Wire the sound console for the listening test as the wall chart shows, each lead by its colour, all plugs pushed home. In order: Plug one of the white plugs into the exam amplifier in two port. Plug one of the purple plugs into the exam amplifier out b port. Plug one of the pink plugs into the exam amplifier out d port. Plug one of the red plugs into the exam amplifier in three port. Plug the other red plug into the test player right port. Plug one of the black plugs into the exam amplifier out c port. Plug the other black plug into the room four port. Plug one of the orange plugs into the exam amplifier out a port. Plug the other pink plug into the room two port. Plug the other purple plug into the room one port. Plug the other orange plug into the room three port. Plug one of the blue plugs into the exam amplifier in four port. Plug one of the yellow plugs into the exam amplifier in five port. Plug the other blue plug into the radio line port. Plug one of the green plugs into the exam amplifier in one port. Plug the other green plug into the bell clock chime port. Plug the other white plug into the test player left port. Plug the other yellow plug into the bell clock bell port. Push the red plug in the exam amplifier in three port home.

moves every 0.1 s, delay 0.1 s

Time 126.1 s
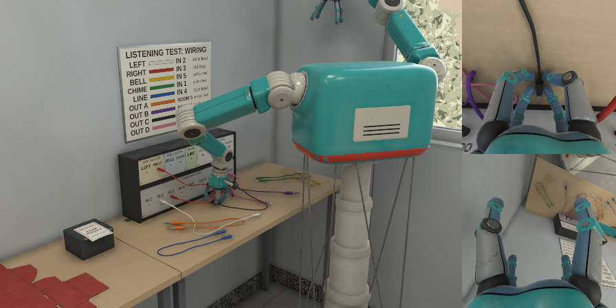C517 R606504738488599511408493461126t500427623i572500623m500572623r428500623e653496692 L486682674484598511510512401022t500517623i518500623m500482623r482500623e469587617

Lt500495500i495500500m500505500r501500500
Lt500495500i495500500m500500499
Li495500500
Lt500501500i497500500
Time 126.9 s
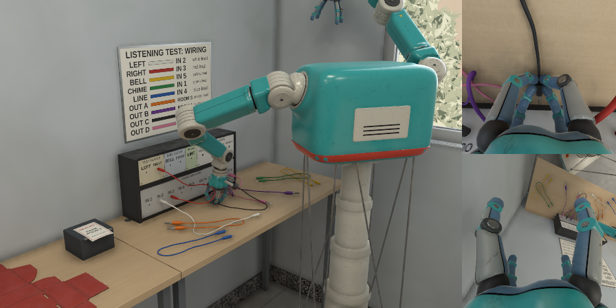C517 R606504738488599511408493461126t500427623i572500623m500572623r428500623e653496692 L486683674484598511510513401011t500510622i510500622m500486622r485500623e469587617

L500499498i468500470
L499494498t500478483i469500471
L499483499t500480485i471500475m500536471r536500471
L499473501501500499500t500485490i477500483m500529479r529500479
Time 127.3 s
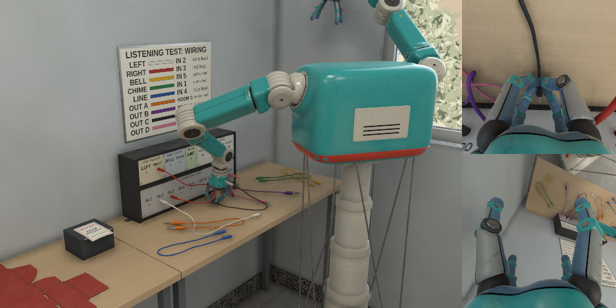C517 R606505739488599511408493461126t500427623i572500623m500572623r428500623e653496692 L486682674484598511510513401007t500506620i507500620m500486623r486500623e469586617

L499474501
L499480500
L499489500i477500482
hold
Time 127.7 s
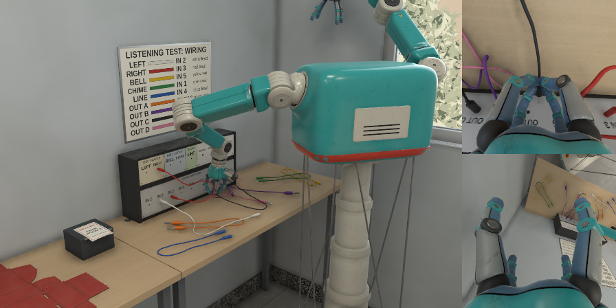C517 R606504738488599511408493461126t500427623i572500623m500572623r428500623e653496692 L486673674485598512510514401007t500507620i507500621m500487623r485500623e467580615

hold
L505492500
L511484500
L520472500500501499500
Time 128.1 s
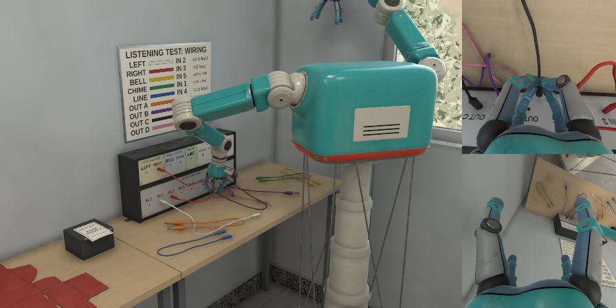C517 R606504738488599511408493461126t500427623i572500623m500572623r428500623e653496692 L486671674485598512510513401007t500507620i507500621m500486623r485500623e466579615

L529462500
L535455501499501499500
L537454503498501499500t500484488i475500480m500531477r531500477
L539457510498501499500t500481486i472500476m500534473r534500473
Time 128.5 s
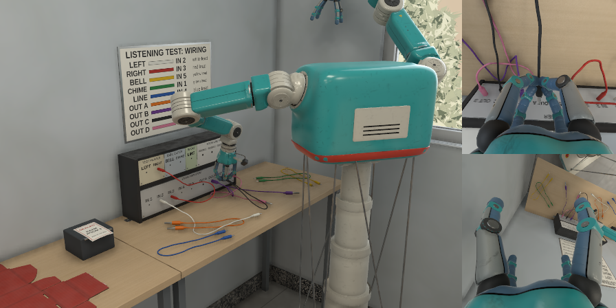C517 R606504738488599511408493461126t500427623i572500623m500572623r428500623e653496692 L498656675486598512509513401007t500507620i507500621m500487623r485500623e466574616

L541461518499502498500t500479484i470500472m500537469r537500469
L542467526t500480485i471500474m500536471r536500471e512506543
L543472532499501499500t500485490i477500482m500529479r529500479
L543474534498501499500
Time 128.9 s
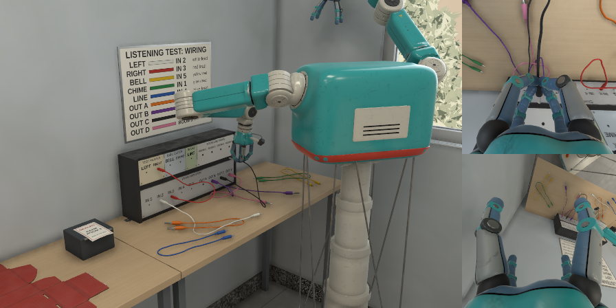C517 R606504738488599511408493461126t500427623i572500623m500572623r428500623e653496692 L513641681488599511507512401007t500506620i507500621m500487623r486500623e468574630

L540476534498501499500
L528482532499501499500
L512490529500502499500
L485504522500502498500
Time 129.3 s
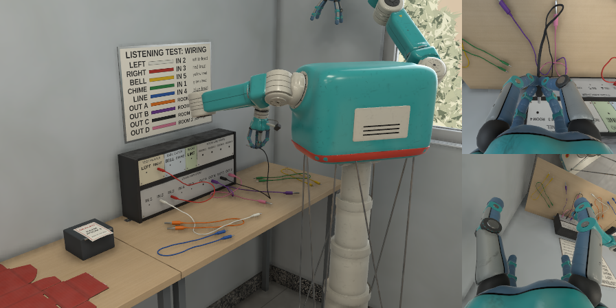C517 R606505739488599511408493461126t500427623i572500623m500572623r428500623e653496692 L531630697490599508506509401007t500507620i507500621m500487623r485500623e479577651

L463516515
L463517513
L475510513
L487505511
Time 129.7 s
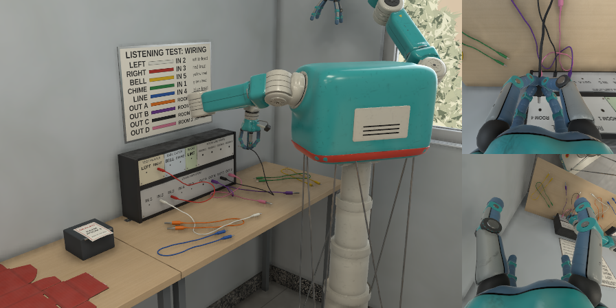C517 R606504738488599511408493461126t500427623i572500623m500572623r428500623e653496692 L520635706492599508504508400007t500507620i507500621m500487623r485500623e477577648

L493502506
L497500502
hold
hold
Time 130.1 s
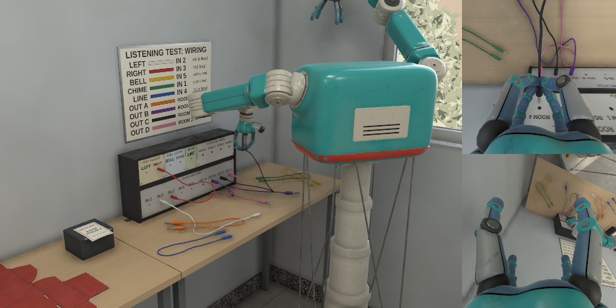C517 R606504739488599511408493461126t500427623i572500623m500572623r428500623e653496692 L516637709492599508504508400007t500507620i507500621m500487623r485500623e477577648

hold
L498499501
L496499504
L493499506500500501500
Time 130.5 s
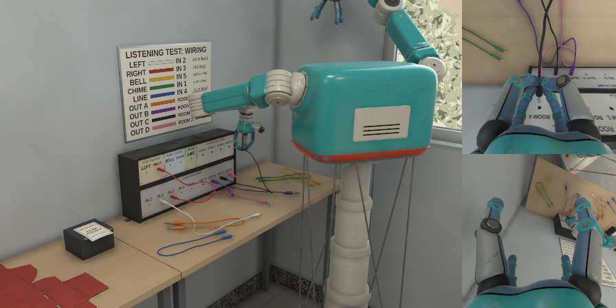C517 R606504739488599511408493461126t500427623i572500623m500572623r428500623e653496692 L516637709492599508504509400007t500507620i507500621m500487623r485500623e477577648

L492499508
L491499507
L493498506
L494498504
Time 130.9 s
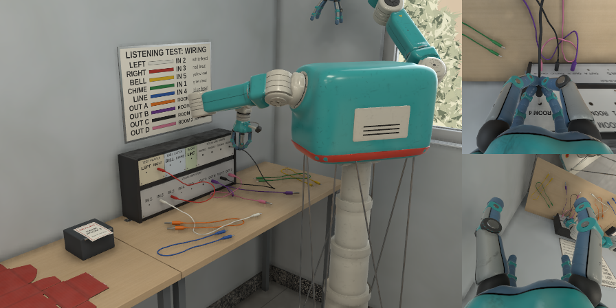C517 R606504739488599511408493461126t500427623i572500623m500572623r428500623e653496692 L512637713491599508504508400007t500507620i507500621m500487623r485500623e478577649

L497498503
L499498502t500482488i473500478m500532475r533500476
Lt500485490i476500482m500529479r529500479
Lt500482488i473500478m500532475r533500476
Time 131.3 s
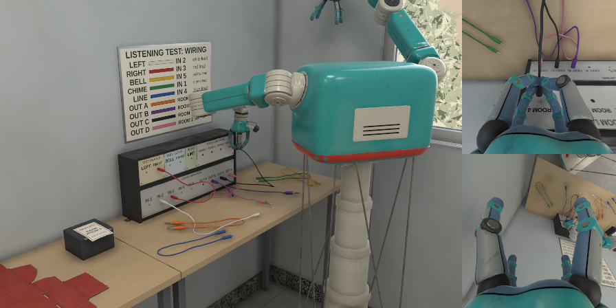C517 R606504739488599511408493461126t500427623i572500623m500572623r428500623e653496692 L511637714491599508504508400007t500506620i507500621m500487623r485500623e478577650

Lt500480485i471500474m500535471r535500471
L500498500t500478483i468500470m500538467r538500467
L499498501
L497498503
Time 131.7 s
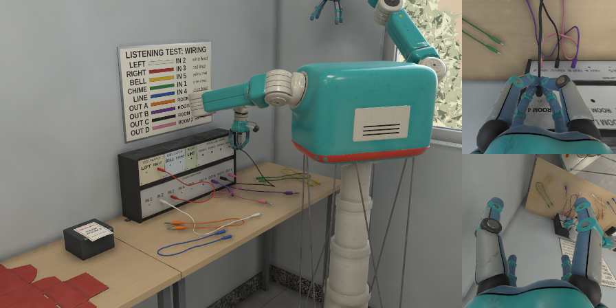C517 R606504738488599511408493461126t500427623i572500623m500572623r428500623e653496692 L511637714491599508504508400006t500506620i507500621m500487623r486500623e478577650

L494498506t500478482m500538466
L491498508
L490498510501500501500
L489498510
